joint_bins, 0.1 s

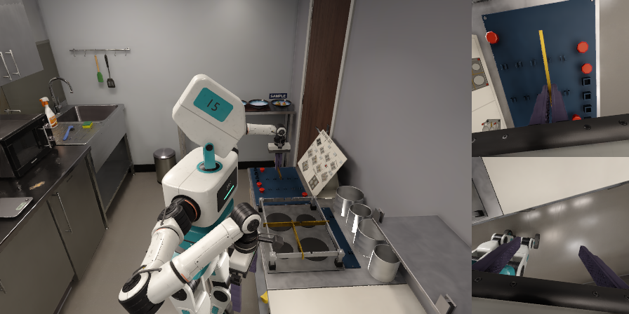R joints 113 74 -81 120 -67 113 -128, 329 -330 311, 0 0 -100, 0 -100 0, 128. L joints 85 114 -90 87 -88 85 -93, 200 687 127, 0 1 -100, -92 -40 0, 6. Torso joints 401. Base. Camera 506 -867 1046, -31 82 -47, 94 35 -1

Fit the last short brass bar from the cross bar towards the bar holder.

128 128 128 128 128 128 128 255 126 127 132 142 128 130 143 0 128 128 128 128
